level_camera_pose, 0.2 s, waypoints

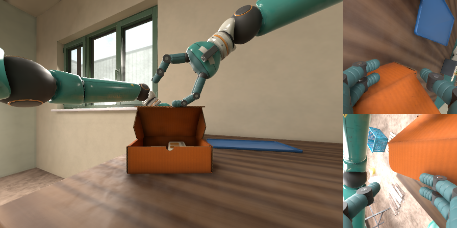R -9 -61 290, -77 63 8, 64 76 12, 59, tips 0 -39 145, 12 38 146, -12 38 147. L 43 75 475, 71 71 2, 71 -71 0, 60, tips 0 39 145, 12 -38 146, -12 -38 146. Base. Head 0 0. Camera 159, 0 0 100, 100 0 0
R498485323423563508564576512059t500500500i500500500m500500500 L511519369571571502571429500060t500500500i500500500m500500500 B500500500 E500500

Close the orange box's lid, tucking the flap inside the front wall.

R498490321422562508563578504059 Lm500499500
